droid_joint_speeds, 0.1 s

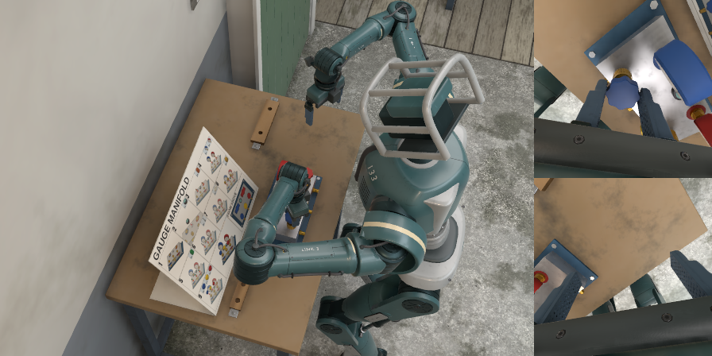R joints 83 71 -74 135 -84 98 -87, 315 -258 172, 0 1 -100, -48 -88 -1, 110. L joints 102 30 -108 128 -89 74 -43, 313 77 106, 0 -1 -100, 65 -76 1, 38. Torso joints 387. Base. Camera 80 984 1784, 17 -51 -85, -95 -30 -1

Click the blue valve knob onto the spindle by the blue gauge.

[0.00, 0.00, 0.00, 0.00, 0.00, 0.00, 0.00, 0.00, -0.04, -0.01, -0.04, -0.01, -0.06, -0.03, 0.01, 0.74, -0.001, 0.000, 0.000, 0.00]
